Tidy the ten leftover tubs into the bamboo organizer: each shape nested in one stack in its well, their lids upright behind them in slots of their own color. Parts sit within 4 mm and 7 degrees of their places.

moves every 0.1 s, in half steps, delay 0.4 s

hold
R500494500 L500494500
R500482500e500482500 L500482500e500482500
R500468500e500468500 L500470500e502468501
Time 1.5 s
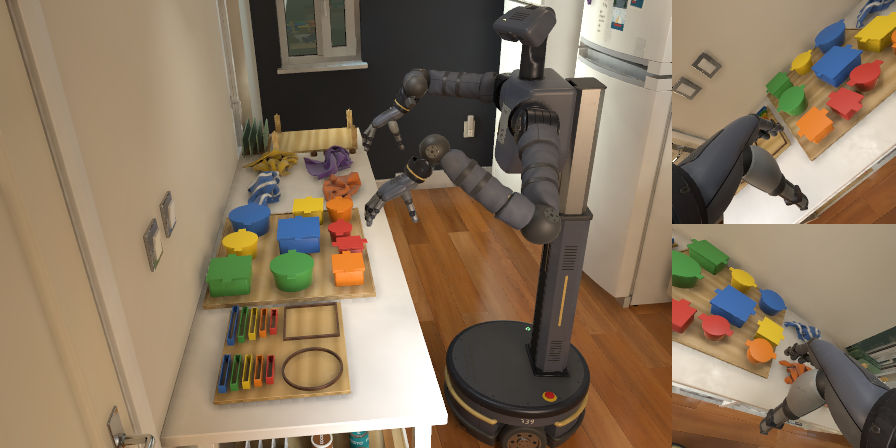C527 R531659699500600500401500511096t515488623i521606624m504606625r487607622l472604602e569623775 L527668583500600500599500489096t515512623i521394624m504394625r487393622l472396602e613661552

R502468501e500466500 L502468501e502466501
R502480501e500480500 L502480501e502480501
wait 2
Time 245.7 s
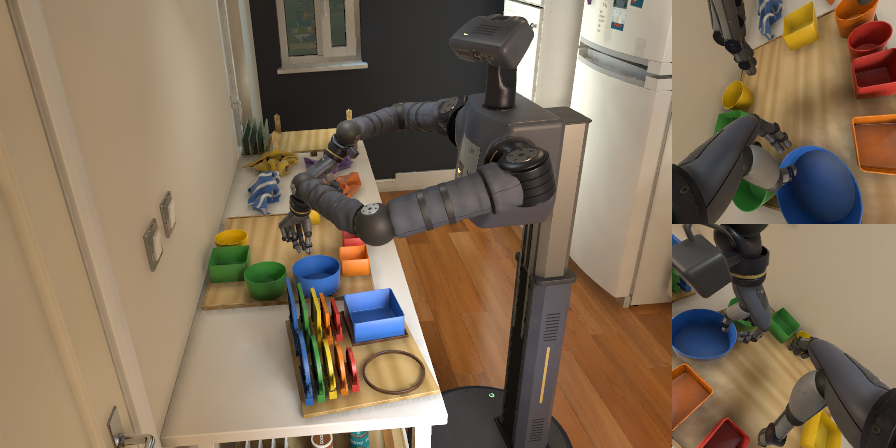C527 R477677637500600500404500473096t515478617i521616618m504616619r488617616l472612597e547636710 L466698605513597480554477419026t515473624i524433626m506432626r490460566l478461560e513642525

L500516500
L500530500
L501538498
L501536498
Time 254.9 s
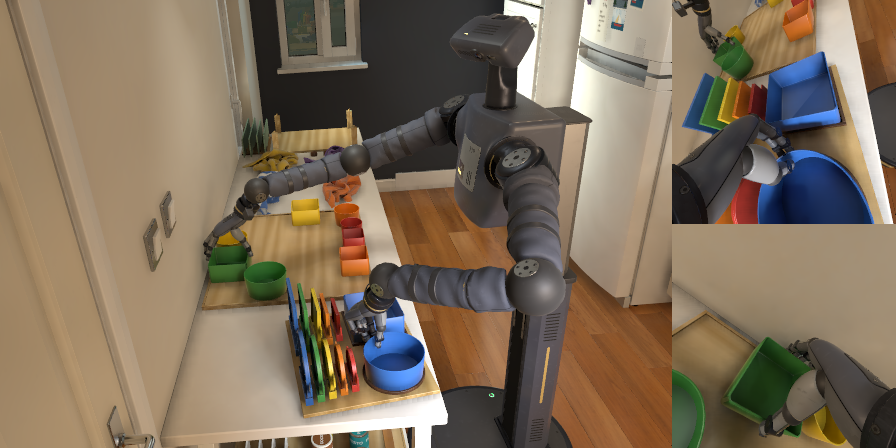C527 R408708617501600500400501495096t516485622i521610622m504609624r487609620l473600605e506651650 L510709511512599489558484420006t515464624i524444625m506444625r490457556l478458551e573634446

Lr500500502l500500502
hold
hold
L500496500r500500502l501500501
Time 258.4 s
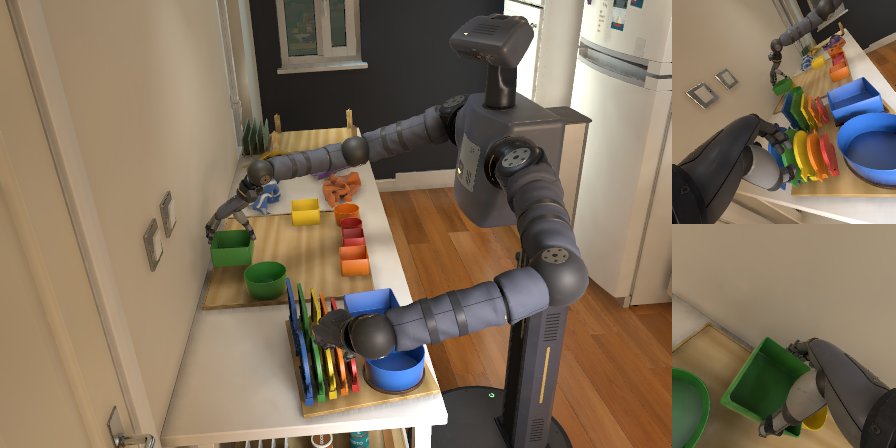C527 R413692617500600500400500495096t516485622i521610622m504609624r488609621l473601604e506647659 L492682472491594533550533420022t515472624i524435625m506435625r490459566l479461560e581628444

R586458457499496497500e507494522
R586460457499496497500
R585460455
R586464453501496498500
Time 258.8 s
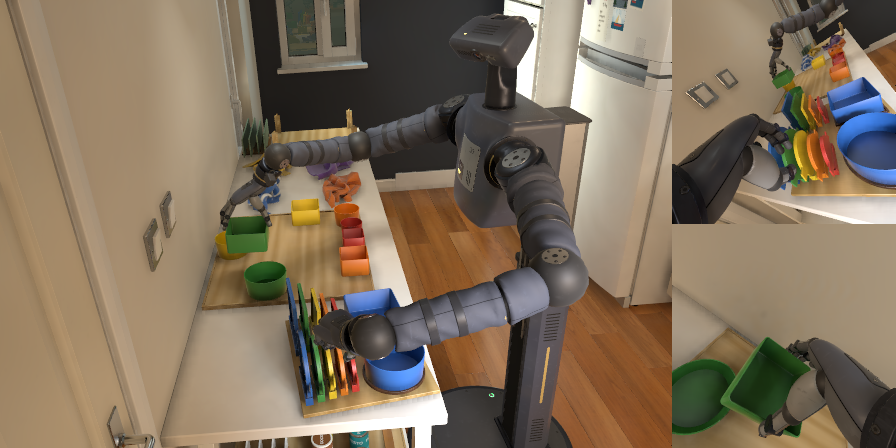C527 R428680610499600500400499494096t516485622i521610622m504609624r488609621l473601604e509646667 L492682471491594533550533420022t515472624i524435625m506435625r490459566l479461560e581628444

R587468449
R587476445501496498500
R586484440
R583494437498496499500e487504461
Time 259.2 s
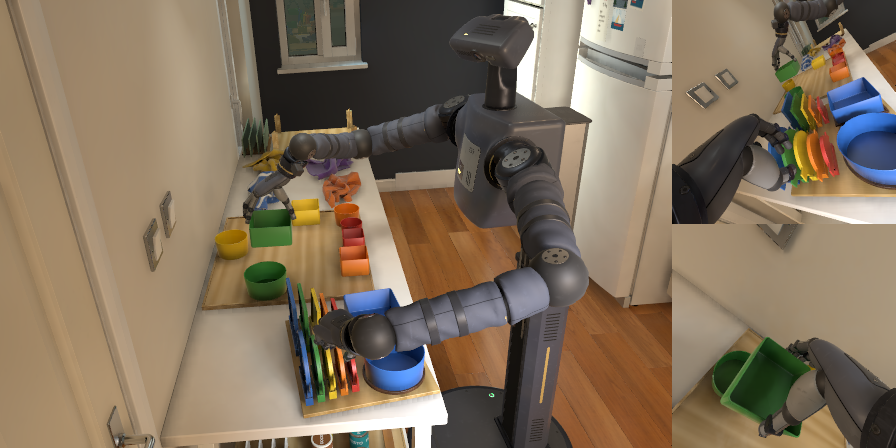C527 R447671601499600500400499492096t516485622i521610622m504609624r488609621l473601604e510646671 L492682472491594533550533420022t515472624i524435625m506435625r490459566l479461560e581628444

R582502434498496499500
R578508433501496498500
R574516432501496498500
R571526428501496498500e486506439
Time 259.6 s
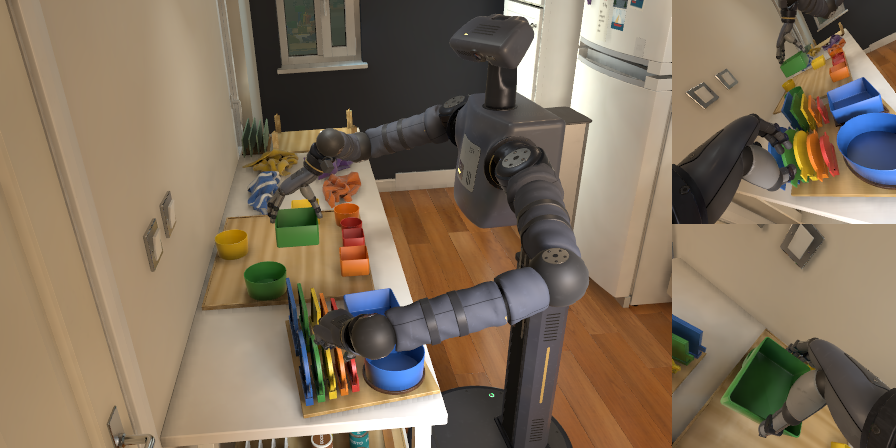C527 R466666589499600500401499489096t516485622i521610622m504609624r488609621l473602604e509646667 L492682472491594533550533420022t515472624i524435625m506435625r490459566l479461560e581628444

R570532428500496500500i499490503m501495501r500496501e480482444
R565536428500496500500e484482441
R563538429e488486434
R563540428499496497500e488476429
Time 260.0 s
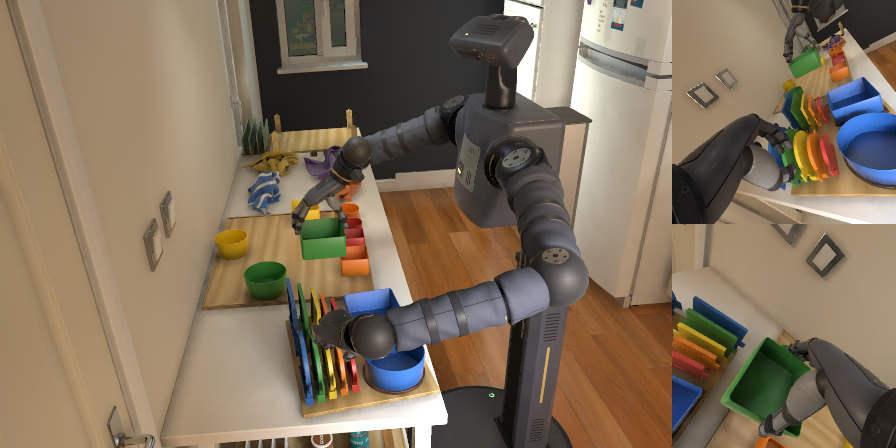C527 R482669574500600500401500486096t516485622i521610622m504609624r488609621l473602604e506649655 L492682472491594533550533420022t515472624i524435625m506435625r490459566l479461560e581628444

R563542429e491478426
R560540431500496500500e503500422
R553538437e515520426
R538536456e514522450
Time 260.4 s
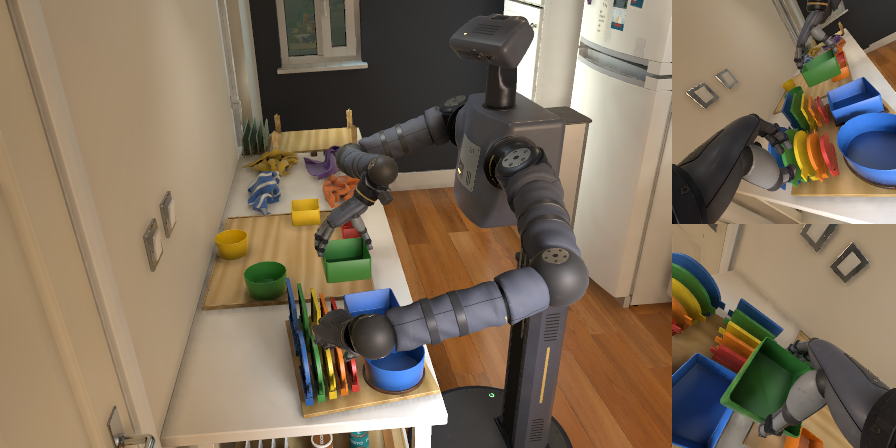C527 R497677558500600500401500484096t516485622i521609622m505609624r488608621l473602604e503646642 L492682472491594533550533420022t515472624i524435625m506435625r490459566l479461560e581628444

R521532478
R509518493
R502506501
R499500502
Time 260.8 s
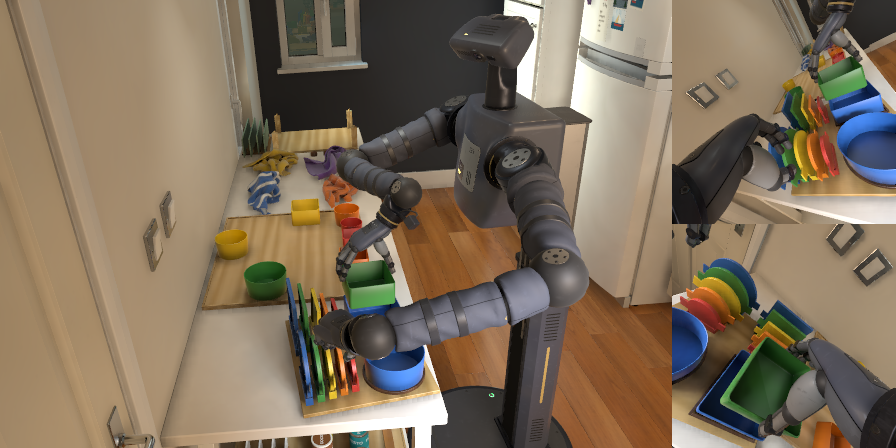C527 R509686544500600500402500482096t516485622i521609622m505609624r488608621l473602604e503646625 L492682471491594533550533420022t515472624i524435625m506435625r490459566l479461560e581628444

hold
R500502500500498500500
R497518501503496499500
R497538503505496498500
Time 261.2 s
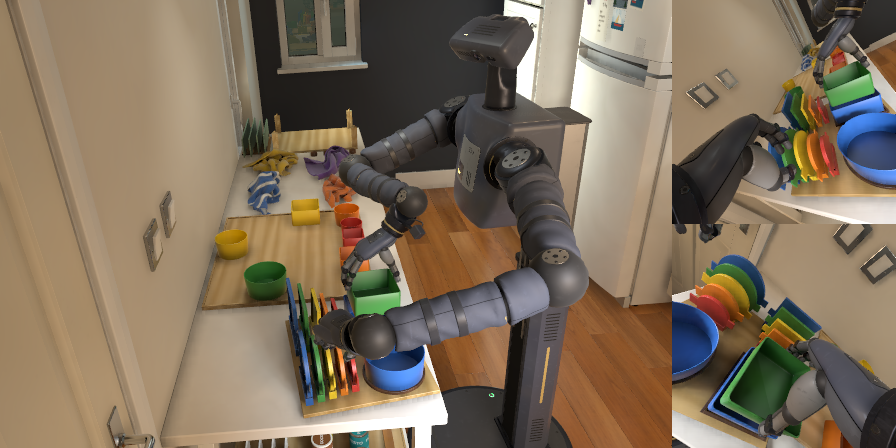C527 R511690542500600500402500482096t516485622i521609622m505609624r488608621l473602604e505648622 L492682472491594533550533420022t515472624i524435625m506435625r490459566l479461560e581628444

R498546499507498498500
R500546496508500501500e514526490
R501536496e515530493
R503526499t497509502i500491503m499496501e513526500
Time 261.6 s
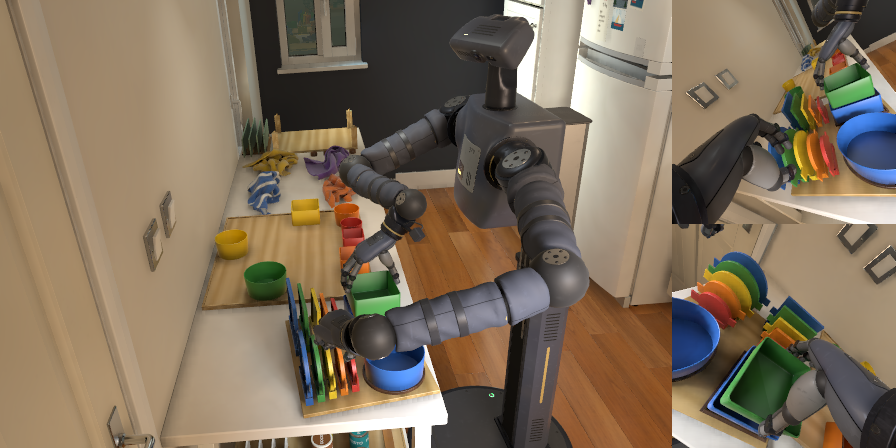C527 R510693542500600501402501480096t516485622i521609622m505609624r488608621l473602604e505649622 L492682471491594533550533420022t515472624i524435625m506435625r490459566l479461560e581628444

R500512500e508516501
Rt498507501i500493502m500497500r500498501
Rt500502501i500498501m501499500r500499500l500501500
R502500501t501499500i500501500m501501500r500501500
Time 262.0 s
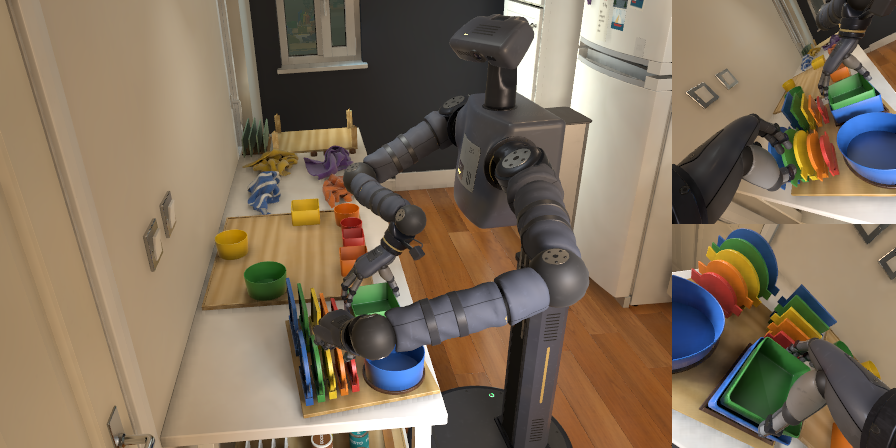C527 R510702542500600506402502480096t516485622i521609622m505609624r488608621l473602604e508654621 L492682471491594533550533420022t515472624i524435625m506435625r490459566l479461560e581628444

Rt501498499i500502499m500502499r500502499l500502499
Rt500498498i500503498m500504498r500504498l500503499
Rt500496497i500504497m500505497r500505497l500504498
Ri500503498r500504497l500508494
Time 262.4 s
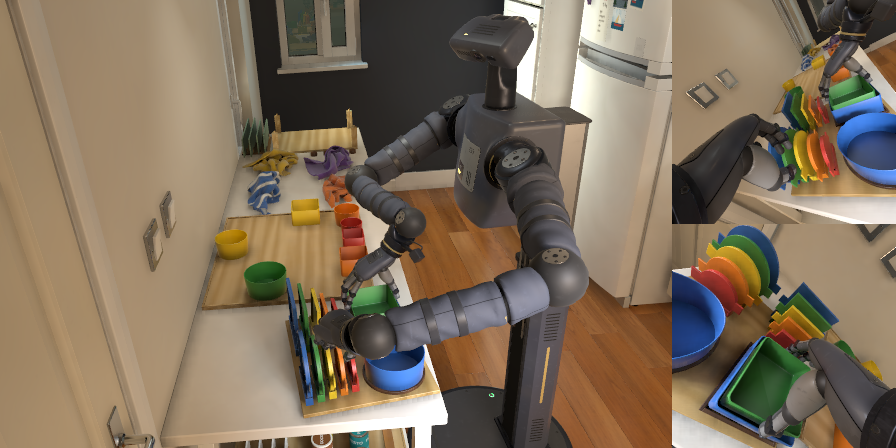C527 R510703542500600506402501480096t515483621i521610622m504609624r488608621l473602604e509656621 L492682472491594533550533420022t515472624i524435625m506435625r490459566l479461560e581628444

Rt499498499r500503498
Rl499506496
hold
R500496500
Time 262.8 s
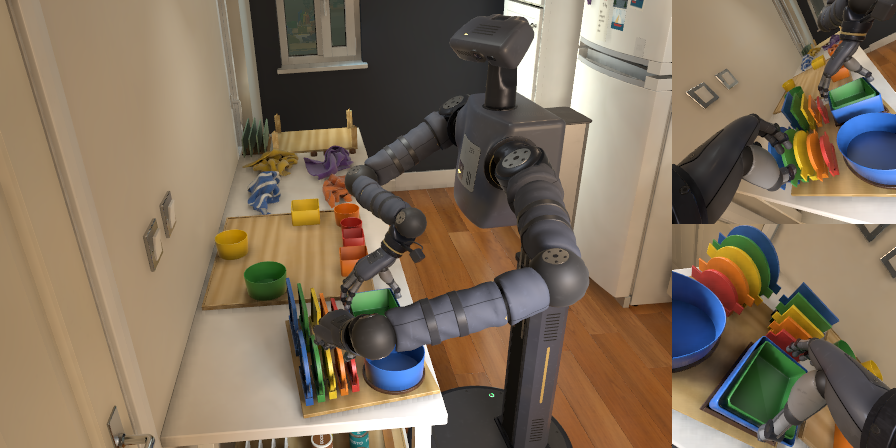C527 R511703542500600506402501480096t516480619i521613620m504614622r488613618l473605602e509656621 L492682472491594533550533420022t515472624i524435625m506435625r490459566l479461560e581628444

R499476502496500499500
R499456502494500500500
R499454502492500499500
R499462502
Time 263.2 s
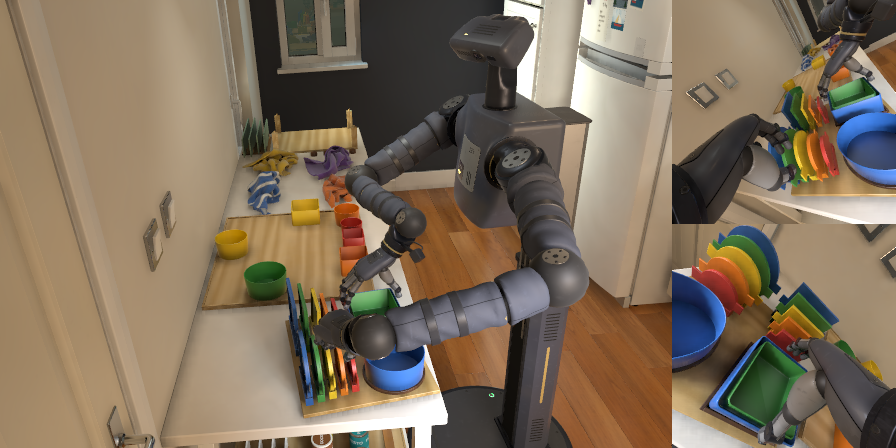C527 R510703542500600506402502480096t515479618i521614619m504615621r487615617l472613596e509656621 L492682471491594533550533420022t515472624i524435625m506435625r490459566l479461560e581628444

R499478502496500499500
hold
hold
B500500501
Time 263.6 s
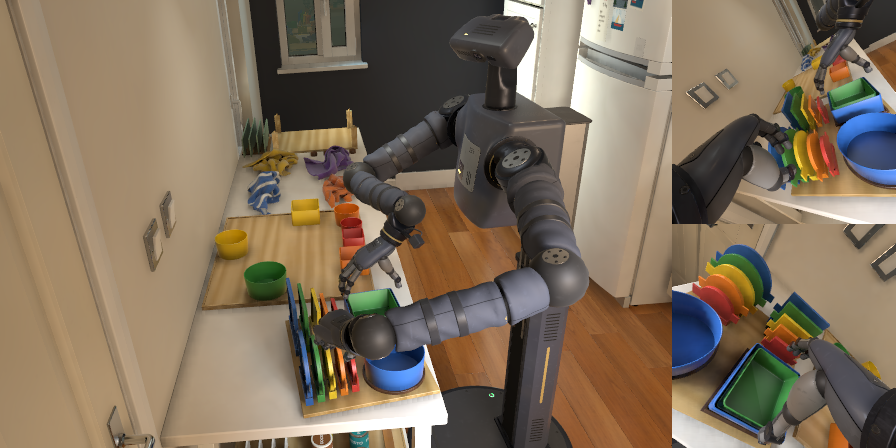C527 R510695542501600501402501479096t515479618i521614619m505615621r487615617l472612597e507654623 L492682472491594533550533420022t515472624i524435625m506435625r490459566l479461560e581628444

B500500510
B500500526
B500500544
R504500495 L504500495 B500500557
B500500562
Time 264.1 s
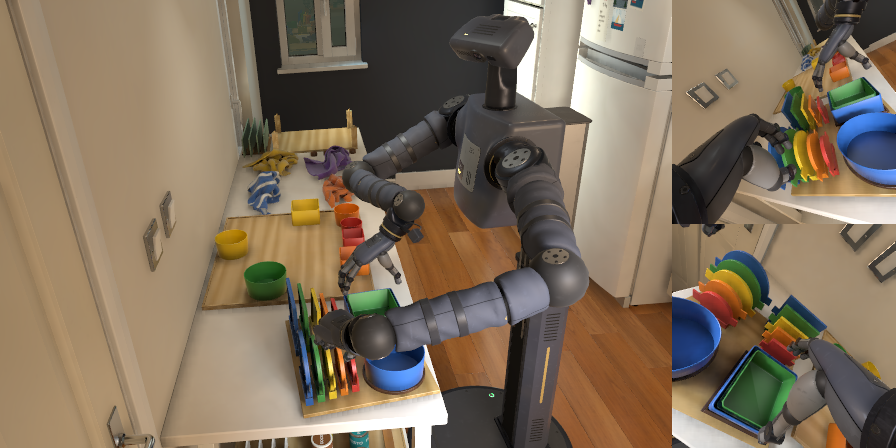C527 R510693542502600500402501479096t515479618i521614619m504615621r487615617l472612597e507654623 L492682471491594533550533420022t515472624i524435625m506435625r490459566l479461560e581628444

B500500560
L501498503 B500500550
B500500536
B500500518
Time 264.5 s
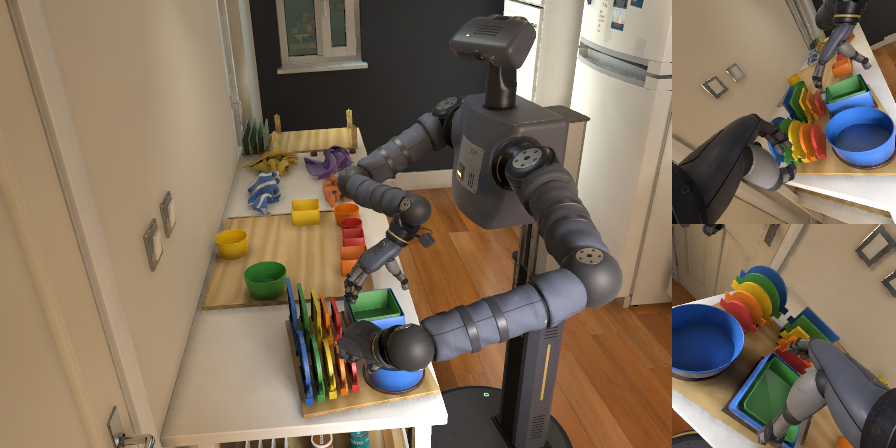C527 R516693531502600500405502468096t515479618i521614619m504615621r487615617l472612597e503654612 L505682459487594531559533426022t515472624i524435625m506435625r490459566l479461560e598628442

R497498503 L495500502
hold
R497500503 L497500503
hold
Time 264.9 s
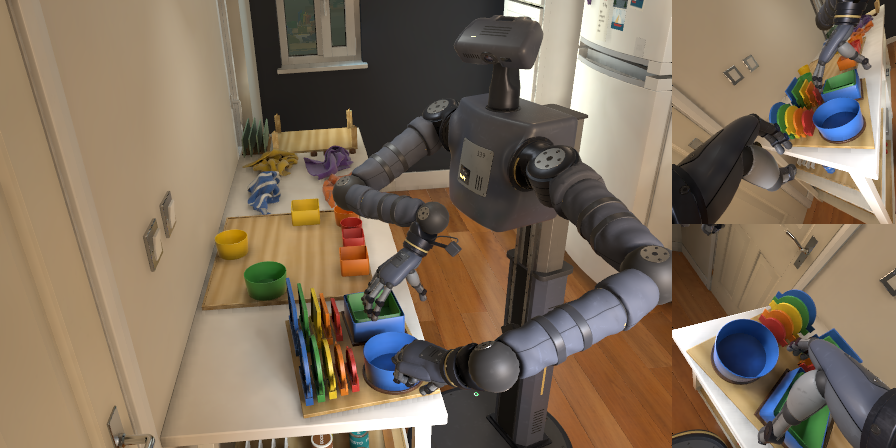C527 R525693518501600501411501454096t515479618i521614619m505615621r487615617l472612597e500654595 L526682445482594529570533436022t515472624i524435625m506435625r490459566l479461560e620628443

hold
hold
hold
R483494523500498500500t500499499i500501499m499501499r500501499l500501499
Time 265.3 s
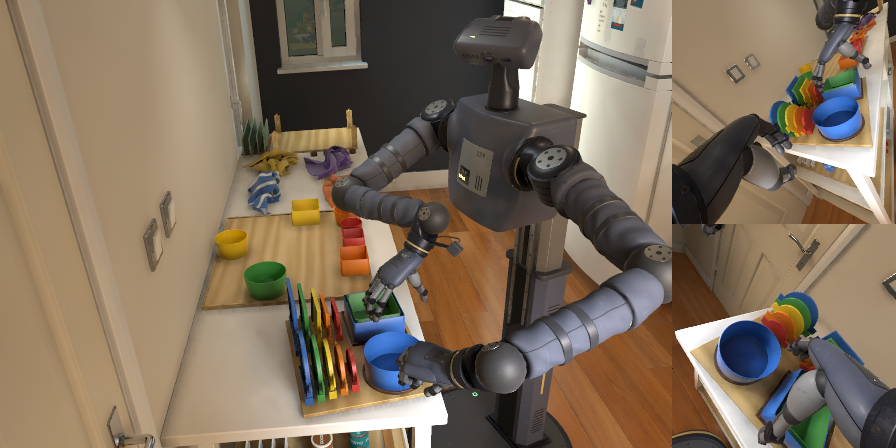C527 R525693518501600500412502453096t515479618i521614619m505615621r487615617l472612597e500654595 L527682445482594529570533437022t515472624i524435625m506435625r490459566l479461560e620628443

R464488546500494500500t501495497i500505496m499505496r500505496l500504496
R447482568500492500500
R438480580500492500500t499496497e460476601
R434478584500492500500t499499499e465470611
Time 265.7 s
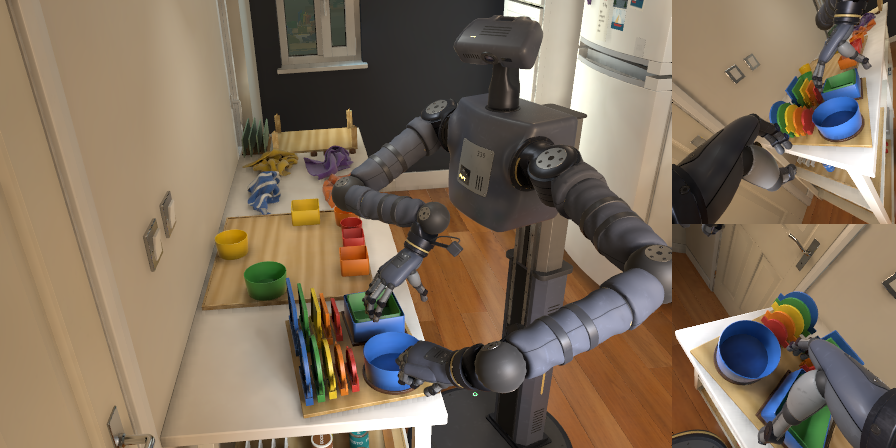C527 R525693518501600500412501453096t515479618i521614619m505615621r487615617l472612597e500654595 L527682445482594529570533437022t515472624i524435625m506435625r490459566l479461560e620628443

R434478584500492500500r500501500e474470616
R435482583500490500500e485470620
R431484581500490500500
R428488580500492500500
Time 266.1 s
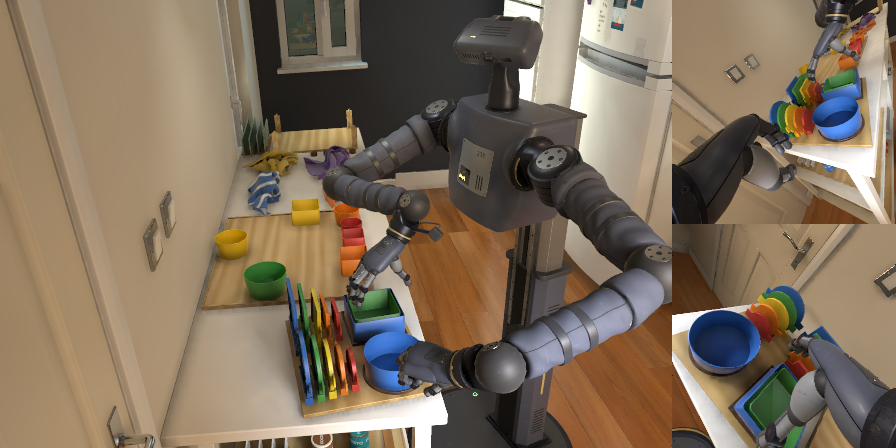C527 R515689531501600500414501449096t516475616i521619616m504620617r487620613l473613596e492651612 L527682445482594529570533437022t515472624i524435625m506435625r490459566l479461560e620628443

R423494576500492500500
R420502571500490500500
R417508567500490500500e528470596
R414514564499492502500e529472577
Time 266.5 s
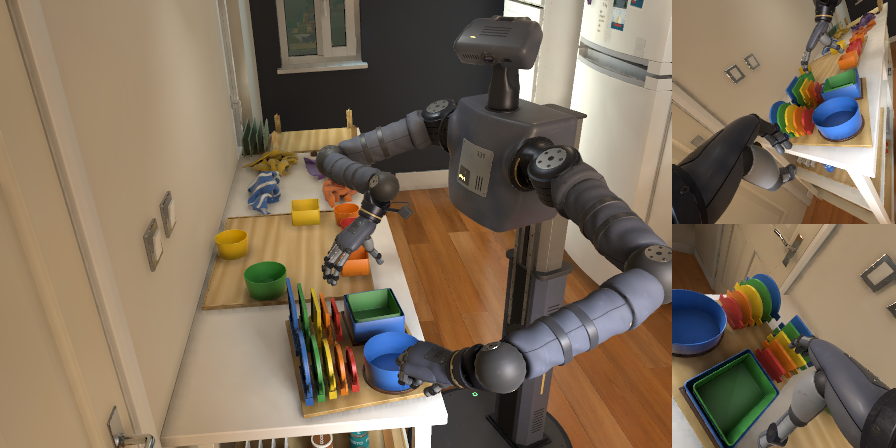C527 R500685549501600500418501443096t515475615i521619615m504620617r487621613l473614595e489644638 L527682445482594529570533437022t515472624i524435625m506435625r490459566l479461560e620628443

R412516559499492502500
R411524555500490500500
R408528551500492500500
R407530549500492500500l499503497
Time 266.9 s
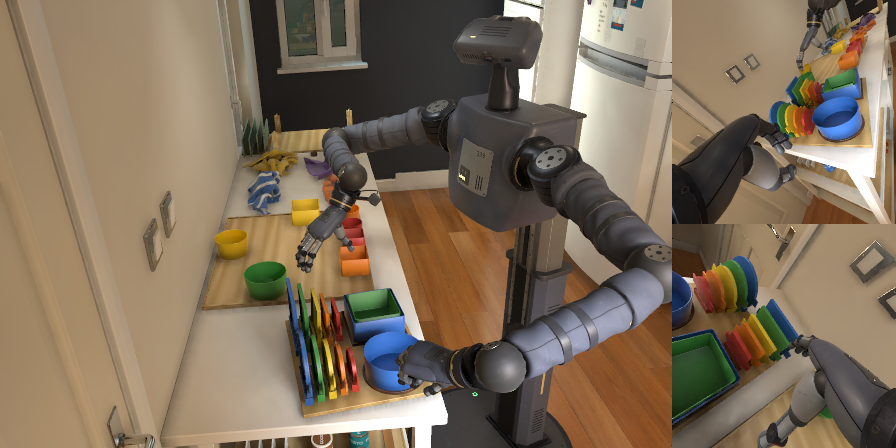C527 R483685565501600500422501437096t515475615i521619615m504620617r487621613l473614595e493638661 L527682445482594529570533437022t515472624i524435625m506435625r490459566l479461560e620628443

R408532547499492502500
R412532546499492502500
R419530545499492502500
R436522534499494502500
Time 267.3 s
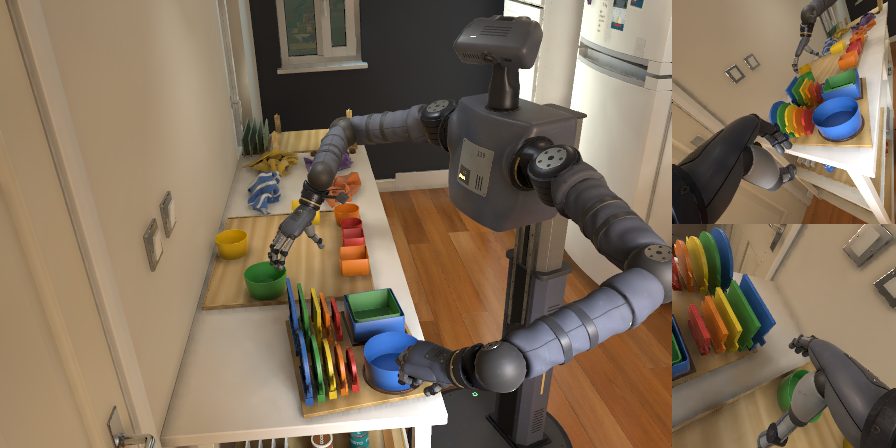C527 R463690577501600500427501432096t515475615i521619615m504620617r487621613l473614595e499635672 L527682445482594529570533437022t515472624i524435625m506435625r490459566l479461560e620628443

R456514522500496500500
R477506511
hold
R500500500501500503500
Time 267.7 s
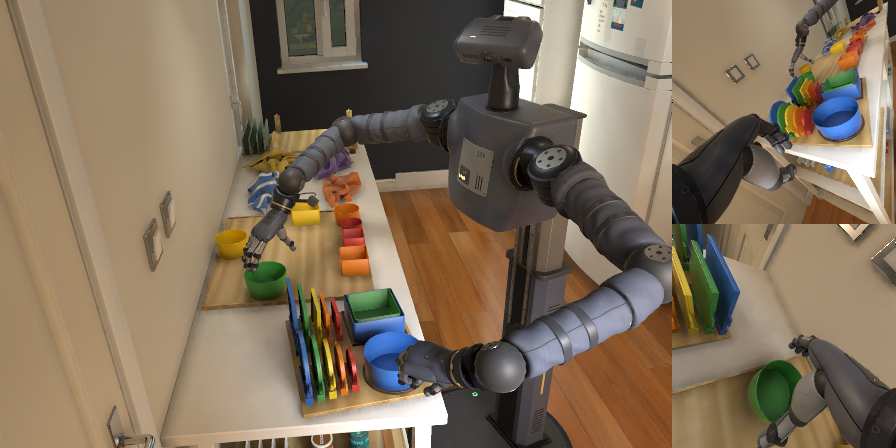C527 R444697587501600500431500428096t515475615i521619615m504620617r487621613l473614595e499636673 L527682445482594529570533437022t515472624i524435625m506435625r490459566l479461560e620628443

hold
R502500501
R503502499
R503520499e499500497
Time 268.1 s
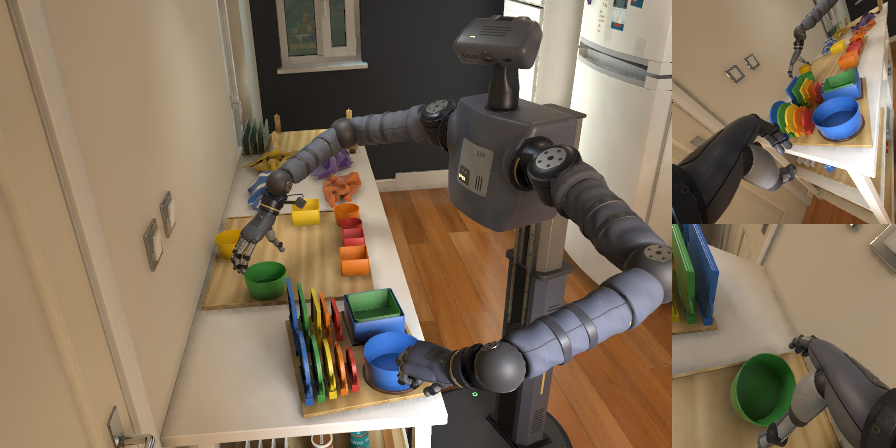C527 R437699590501600500432500426096t515475615i521619615m504620617r487621613l473614595e499636672 L527682445482594529570533437022t515472624i524435625m506435625r490459566l479461560e620628443

R503540499
R500544500
R500540500
R500524500
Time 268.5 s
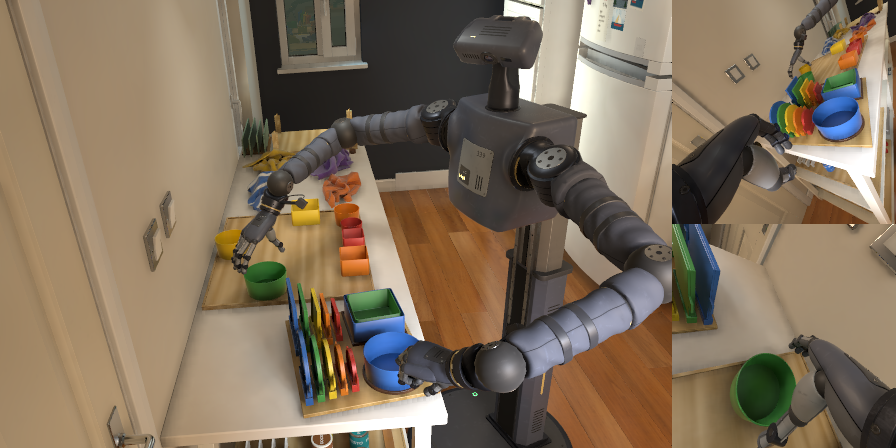C527 R438699590500600500432500426096t515475615i521619615m504620617r487621613l473614595e499636672 L527682445482594529570533437022t515472624i524435625m506435625r490459566l479461560e620628443

R502508501
hold
Rt500502501i500497502m500496503r500496503l499493506
Rt500511506i500489507m500488507r500488508
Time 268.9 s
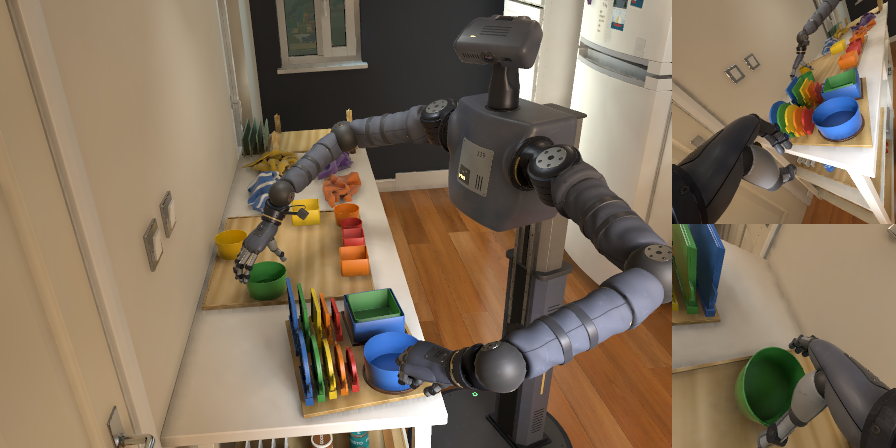C527 R438708590500600500432500426096t515475615i521619615m504620617r487621613l473614595e499639671 L527682445482594529570533437022t515472624i524435625m506435625r490459566l479461560e620628443

Rr500489507
Rt501504502i500501499m500500499r500496502l500502498
Rt501504501i500501498m500504497r500500499
Rt500508502i500498500m500502498
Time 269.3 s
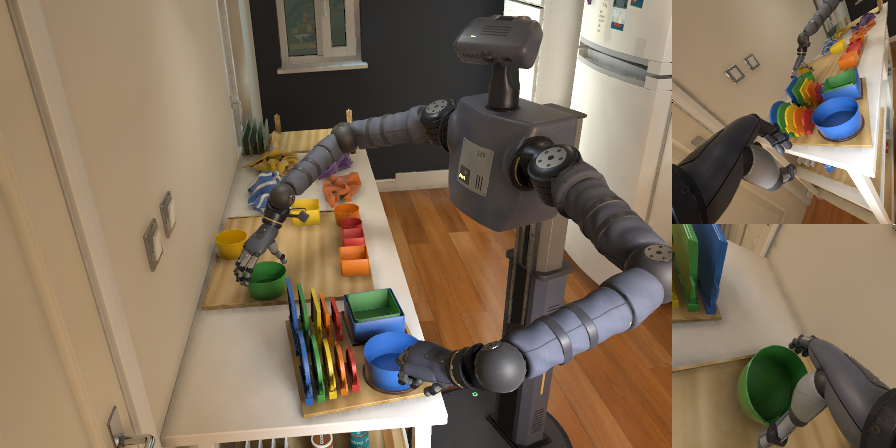C527 R438709590500600500432500426096t515475616i521619616m504619617r487620614l472612596e499639671 L527682445482594529570533437022t515472624i524435625m506435625r490459566l479461560e620628443

Ri500495502m500499500l499503498
Rt499506502i500492504m500496502r500498501l499501499
Rt500506502i499490504m500495502r500498502l499500500
hold
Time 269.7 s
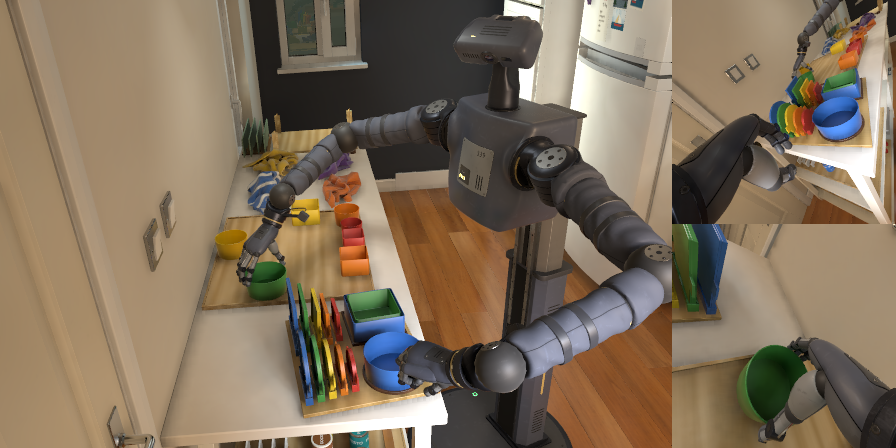C527 R438709590500600500432500426096t515481619i521615618m504614620r487611619l473606601e499639671 L527682445482594529570533437022t515472624i524435625m506435625r490459566l479461560e620628443

Rt500508502r500498501
Rt500509502i500492503
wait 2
Ri500490504m501496501
R503486499t498506501
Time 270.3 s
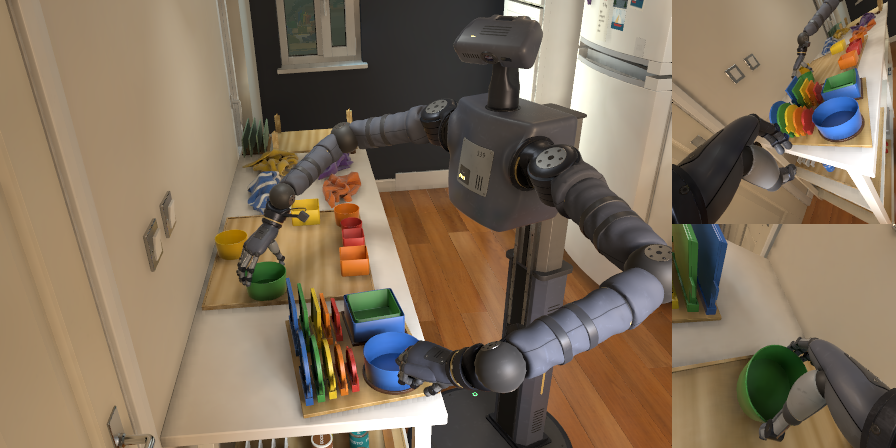C527 R438709590500600500432500426096t515484620i521614619m503613621r487609620l472605602e499639671 L527682445482594529570533437022t515472624i524435625m506435625r490459566l479461560e620628443

R509460499
R515434499
R521418501
R531414497500498500500i499489504r500499501
R544420486
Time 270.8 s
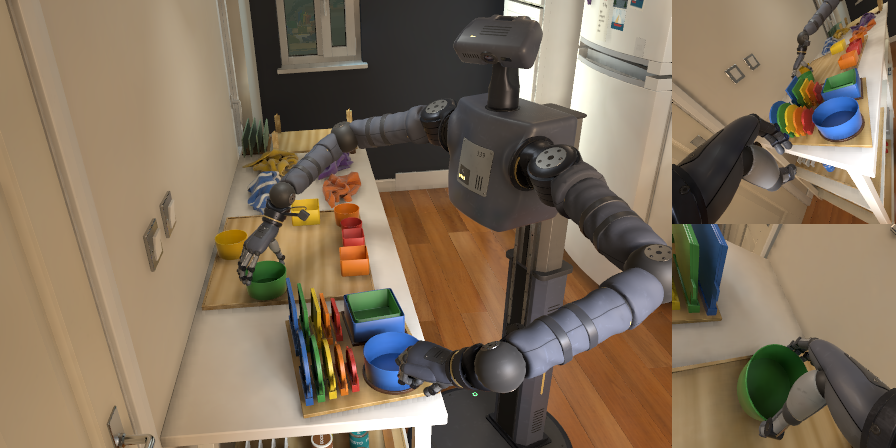C527 R438707590500600500432500426096t515485621i522615619m504613621r487609620l472605602e499639671 L527682445482594529570533437022t515472624i524435625m506435625r490459566l479461560e620628443

R559432473500494500500e502472511
R576446462501492498500
R584456452501492498500
R586460447500490500500
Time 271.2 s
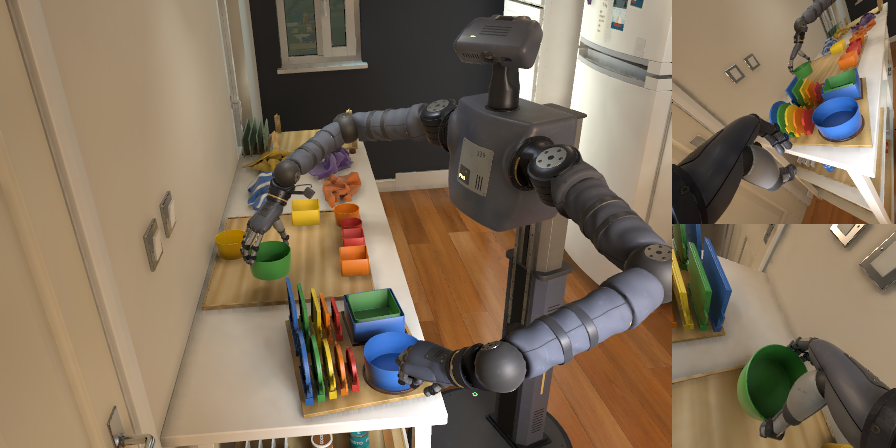C527 R444690589500600500433500426096t515485621i522615619m504613621r487609621l472605602e500633676 L527682445482594529570533437022t515472624i524435625m506435625r490459566l479461560e620628443

R582468439498490499500
R579478431501490498500
R574492423501490498500t499505501i499488504r501499500
R566502416500488500500e464508431
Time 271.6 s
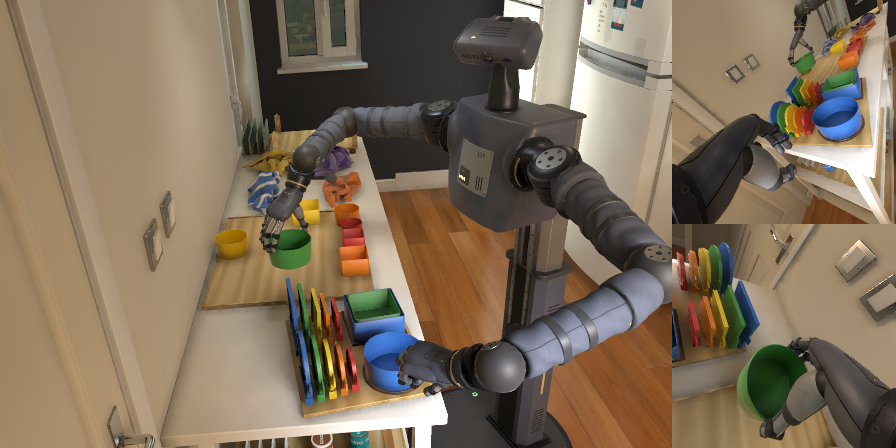C527 R461678580500600500437500422096t515485621i522615619m504613621r487609621l472605602e500629677 L527682445482594529570533437022t515472624i524435625m506435625r490459566l479461560e620629443

R561510412500488500500r501497501e464508420
R557514410500490500500
R555518410498490499500
R555518410498490499500r500499500
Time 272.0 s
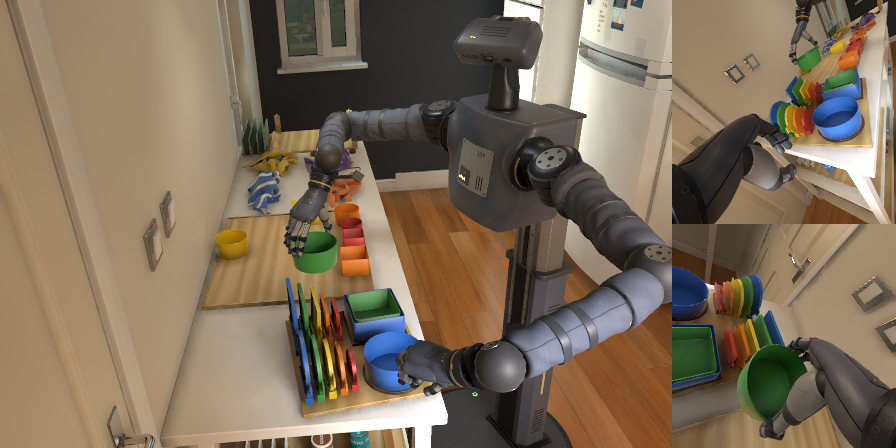C527 R477675565500600500443500418096t515485621i522614619m504613621r488609621l472605602e495630668 L527682445482594529570533437022t515472624i524435625m506435625r490459566l479461560e620628443

R555516410500490500500
R557516410500490500500e491516403
R557518410498490499500e498512401
R554518411498490499500
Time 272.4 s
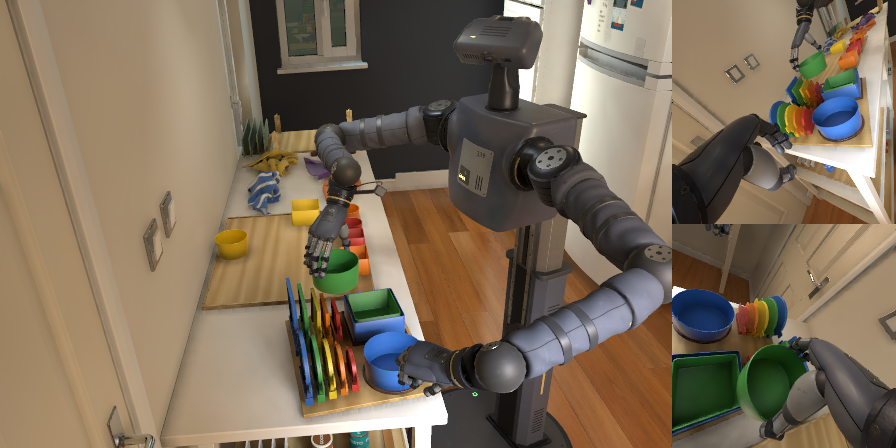C527 R490678545500600500450500413096t515484620i522614619m504613621r488608621l472605602e488633649 L527682445482594529570533437022t515472624i524435625m506435625r490459566l479461560e620628443

R554516411500490500500
R555516410500490500500
R554516411499490502500m500497501r501498501
R554516413497490501500e528506412
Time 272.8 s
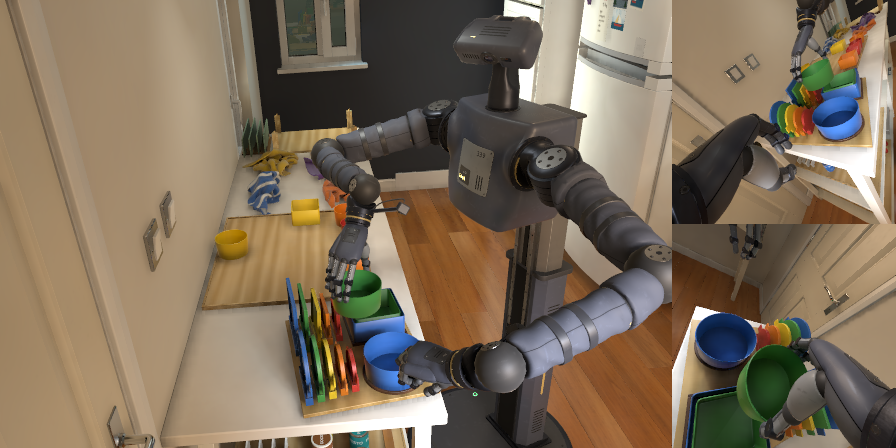C527 R502682525500600500457500410096t515484620i522614619m504613621r488608621l472605602e486637627 L527682445482594529570533437022t515472624i524435625m506435625r490459566l479461560e620628443

R543520431498492499500
R527524457498494499500
R513522481
R504510495r500499500
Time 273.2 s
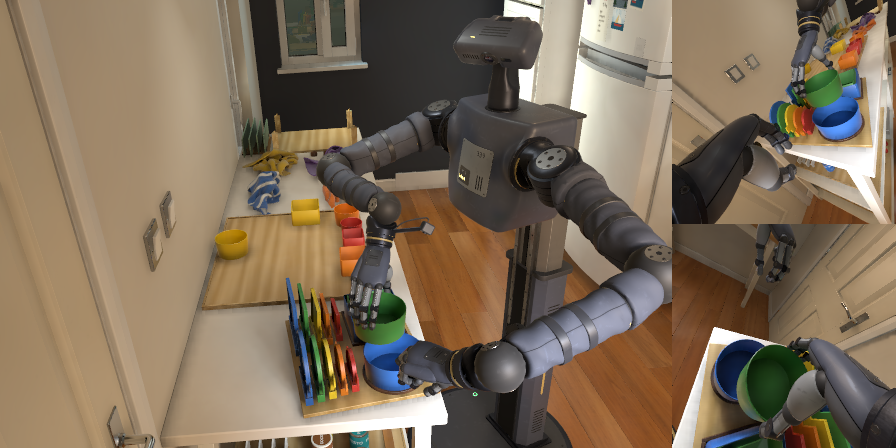C527 R514686506500600500464500407096t515484620i522614619m504613621r488608621l472605602e490641606 L527682445482594529570533437022t515472624i524435625m506435625r490459566l479461560e620628443

hold
R499500502
hold
hold
